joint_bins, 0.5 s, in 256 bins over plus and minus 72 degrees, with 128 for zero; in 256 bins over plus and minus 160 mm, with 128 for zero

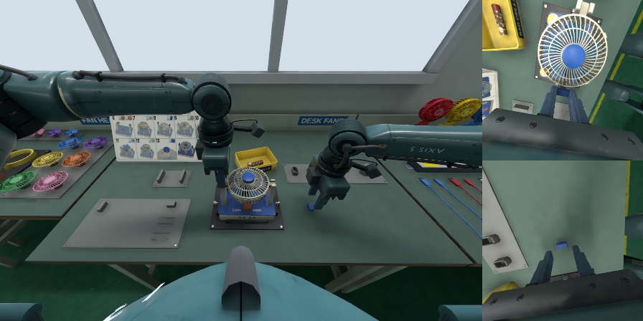R joints 102 55 -109 121 -88 79 -25, 383 -214 59, 0 -1 -100, -100 1 0, 38. L joints 104 25 -95 109 102 -87 -7, 386 48 140, 1 0 -100, -100 0 -1, 23. Torso joints 293. Base. Head 0 42. Camera 111 0 448, 75 0 -67, 0 -100 0

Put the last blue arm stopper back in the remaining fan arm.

124 127 127 127 124 125 129 88 130 128 130 128 130 126 128 27 128 128 128 128 128 128
